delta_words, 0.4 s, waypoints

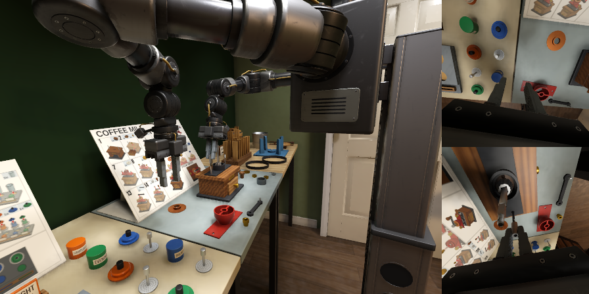R -50 193 794, -14 95 -29, 90 0 -43, 12. L -152 195 542, 0 100 0, 54 0 84, 39. Base. Camera 1227, -1 19 98, 100 4 0

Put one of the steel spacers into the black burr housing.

R left 1 down 44 close 5 L right 0 B500500500
